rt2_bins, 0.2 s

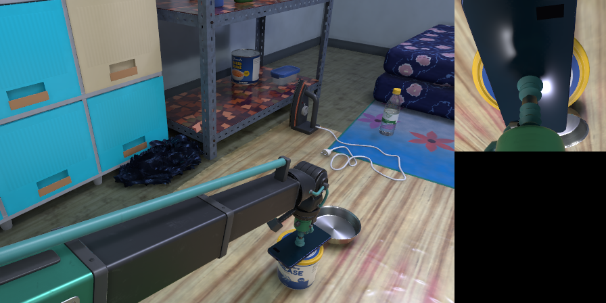R 38 -839 119, 0 0 -100, 100 -3 0, 0. Camera -254 -231 766, 57 -65 -51, -75 -66 0

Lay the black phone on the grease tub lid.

0 128 128 128 128 128 128 0
